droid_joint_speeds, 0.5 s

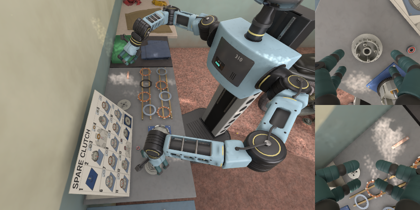R joints 63 75 -56 117 -115 83 9, 512 -347 893, 46 -11 -88, -77 -54 -34, 24, tips 19 -20 109, 19 20 109, -19 19 109, -19 -19 109. L joints 87 31 -101 70 -88 78 -33, 569 189 763, 0 0 -100, 31 -95 0, 84, tips 18 50 131, 19 -50 131, -19 -51 131, -19 52 132. Torso joints 579. Base. Camera 653 348 1450, -27 -52 -81, -91 42 4

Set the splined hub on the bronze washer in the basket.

[0.00, 0.00, 0.00, 0.00, 0.00, 0.00, 0.00, 0.79, 0.000, 0.000, 0.000, 0.000, 0.000, 0.000, 0.000, 0.000, 0.000, 0.000, 0.000, 0.000, -0.01, -0.02, 0.00, -0.05, 0.00, 0.00, -0.18, 0.58, 0.000, -0.028, -0.024, 0.000, 0.028, -0.020, 0.000, 0.032, -0.020, 0.000, -0.033, -0.019, 0.000, 0.000, 0.000, 0.000]
